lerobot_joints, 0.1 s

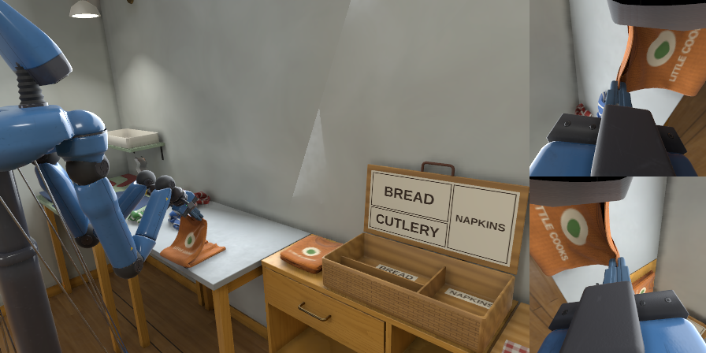R joints -24 7 128 -12 -98 -76, 522 -72 983, 61 5 -79, 79 6 61, 4. L joints -27 8 126 -14 -98 -73, 521 55 983, 61 -4 -79, -79 4 -61, 3. Torso joints 654. Base. Camera -291 -1339 1547, 67 70 -27, 71 -70 -7
{"right_j1.pos": -23.6, "right_j2.pos": 7.0, "right_j3.pos": 127.6, "right_j4.pos": -11.8, "right_j5.pos": -98.1, "right_j6.pos": -76.4, "right_grip.pos": 4, "left_j1.pos": -26.5, "left_j2.pos": 8.0, "left_j3.pos": 126.4, "left_j4.pos": -13.9, "left_j5.pos": -98.5, "left_j6.pos": -73.4, "left_grip.pos": 3, "t1.pos": 653.9, "forward.pos": 0.0, "left.pos": 0.0, "turn_left.pos": 0.0}

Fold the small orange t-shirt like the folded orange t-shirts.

{"right_j1.pos": -21.3, "right_j2.pos": 12.1, "right_j3.pos": 121.3, "right_j4.pos": -8.7, "right_j5.pos": -103.6, "right_j6.pos": -77.3, "right_grip.pos": 6, "left_j1.pos": -24.6, "left_j2.pos": 13.0, "left_j3.pos": 120.0, "left_j4.pos": -11.6, "left_j5.pos": -104.3, "left_j6.pos": -73.3, "left_grip.pos": 5, "t1.pos": 653.9, "forward.pos": 0.1, "left.pos": 0.0, "turn_left.pos": 0.0}
